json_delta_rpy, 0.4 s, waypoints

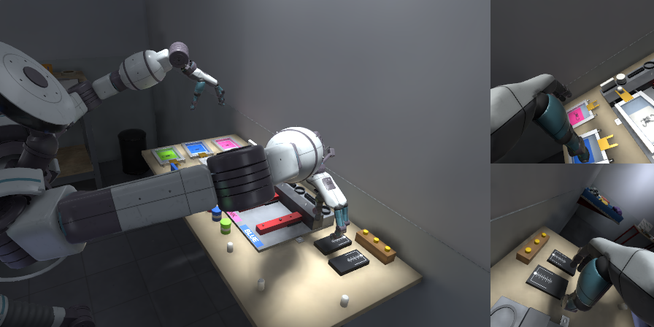R 876 -331 956, 0 1 -100, -4 -100 -1, 71, tips 21 12 153, 30 104 155, 6 104 154. L 823 433 1124, 1 0 -100, -100 0 -1, 119, tips 22 14 152, 30 -130 154, 6 -130 154. Base. Camera 189 -933 1616, 47 75 -46, 86 -51 4

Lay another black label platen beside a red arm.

{"right": {"position": {"x": 16.9, "y": -78.0, "z": -32.9}, "rotation": {"roll": -0.2, "pitch": -0.3, "yaw": 0.0}, "thumb": {"thumb_x": 0.1, "thumb_y": 0.1, "thumb_z": 0.0}, "index": {"index_x": 0.0, "index_y": -0.2, "index_z": 0.0}, "middle": {"middle_x": 0.0, "middle_y": 0.4, "middle_z": 0.0}}, "left": {"position": {"x": 0.3, "y": -0.1, "z": -0.2}}}
